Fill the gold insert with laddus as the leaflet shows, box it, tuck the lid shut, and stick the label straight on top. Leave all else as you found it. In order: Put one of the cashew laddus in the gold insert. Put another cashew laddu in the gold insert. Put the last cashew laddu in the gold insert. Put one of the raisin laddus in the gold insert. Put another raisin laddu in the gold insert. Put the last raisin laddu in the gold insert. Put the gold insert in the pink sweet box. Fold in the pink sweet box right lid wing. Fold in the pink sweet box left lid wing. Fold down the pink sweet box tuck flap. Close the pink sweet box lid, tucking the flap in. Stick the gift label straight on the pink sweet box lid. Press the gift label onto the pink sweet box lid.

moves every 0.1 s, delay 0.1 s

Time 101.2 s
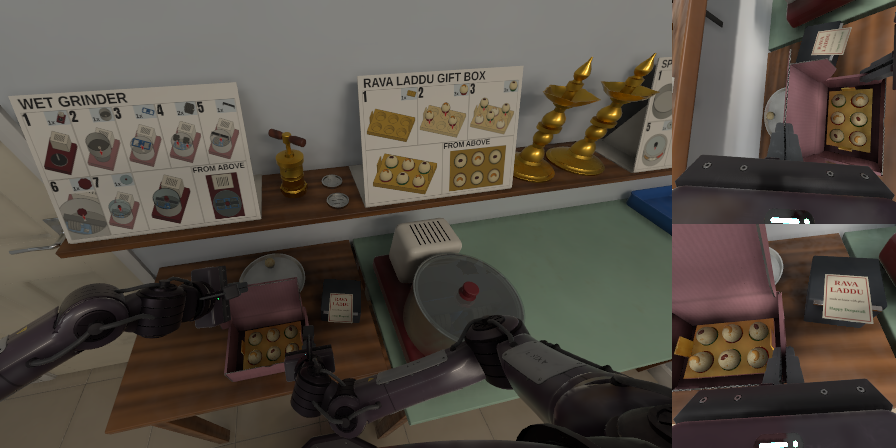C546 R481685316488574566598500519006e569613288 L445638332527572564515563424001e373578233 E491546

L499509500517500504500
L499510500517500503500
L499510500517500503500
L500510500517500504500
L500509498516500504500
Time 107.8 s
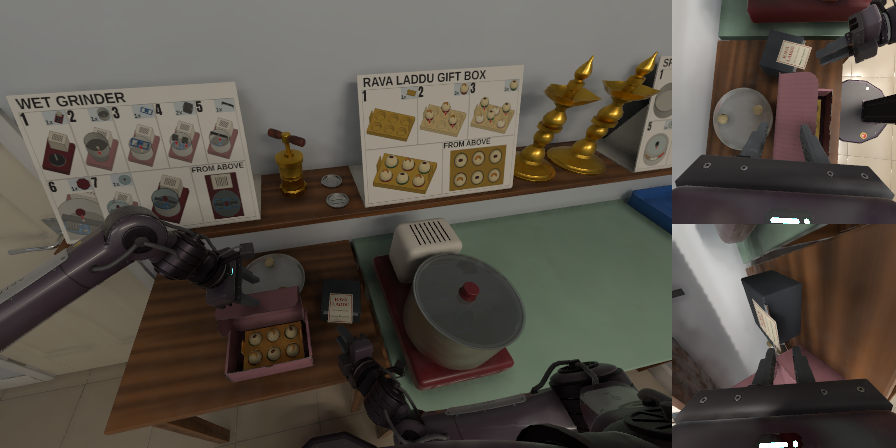C546 R502680321460545580497586450024e595612268 L452640328534592520519514403046e381579259 E491546

hold
hold
L501507500498500500500
L501518502496501499500
L501524501495501499500
L501522498495500499500
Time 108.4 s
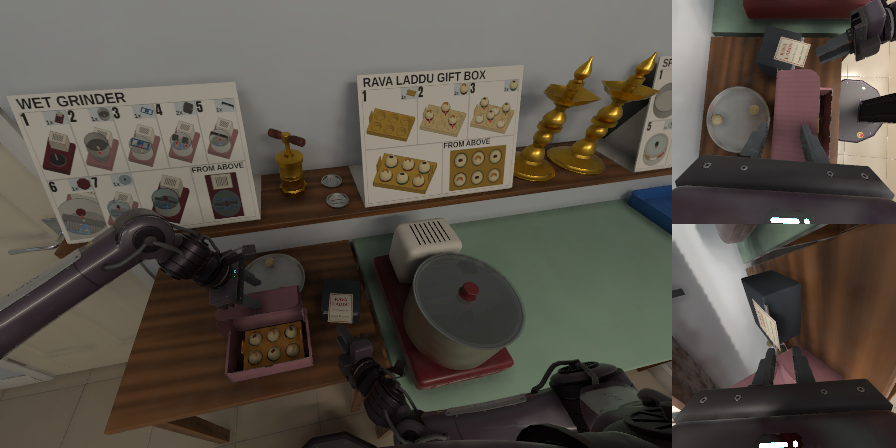C546 R502680321461545580497586450024e595612269 L452645329535592516518510402046e383580260 E491546

L503516487496500499500
L505510475497500500500
L505508470
L505510470
L504515474
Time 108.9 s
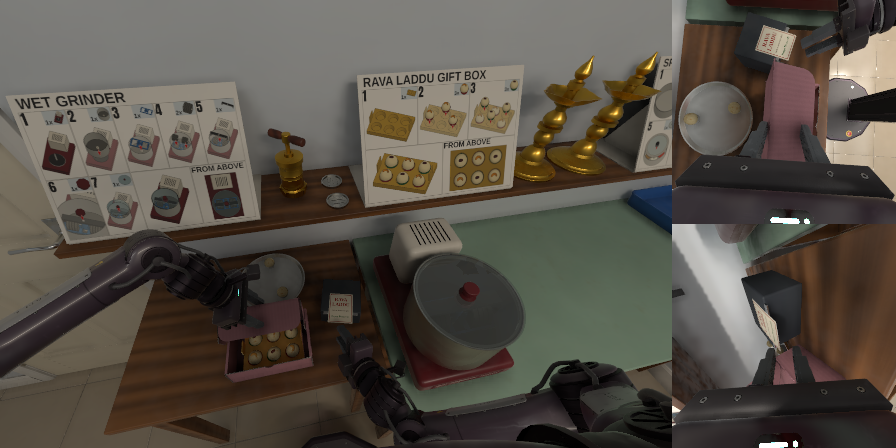C546 R502680321460545580497586450024e595612268 L454653319536593510518504402046e382583257 E491546

R500500500 L503521481
L502524488503500500500
L501524494506500501500
L501523496509500502500
L501522497511500502500
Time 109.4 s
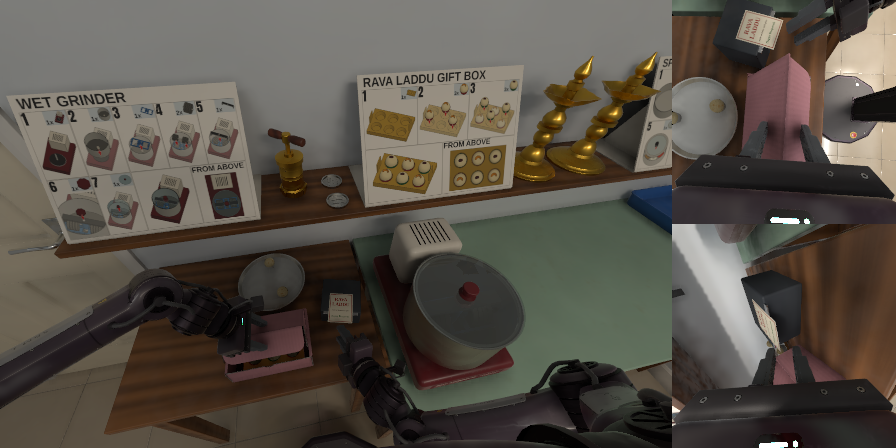C546 R502680321461545580497586450024e595612269 L455664312535592516518510402046e380586249 E491546

L501519496514500502500
L501515495517500503500
L502512492515500503500
L502510492511500502500
L501508493501500500500
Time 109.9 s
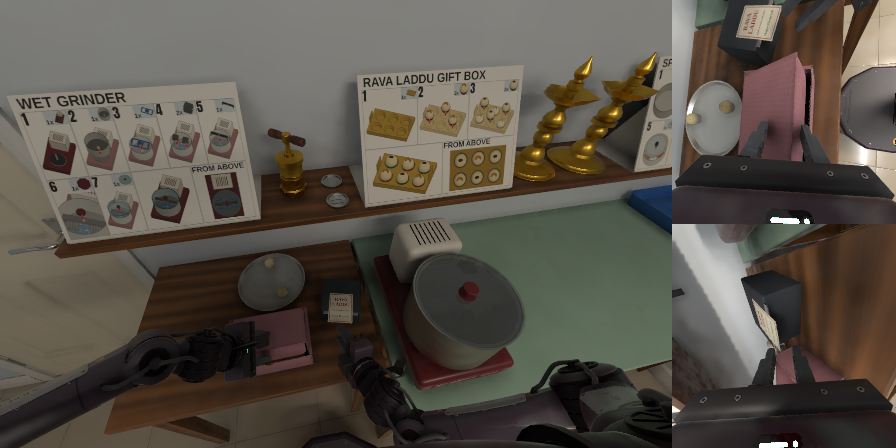C546 R502680321461545580497586450024e595612269 L456674309531587539516536408046e378587238 E491546

L501506494489500498500
L501505496483500497500
L502507495481500497500e509506524
L502510495482500497500
L501513496484500497500
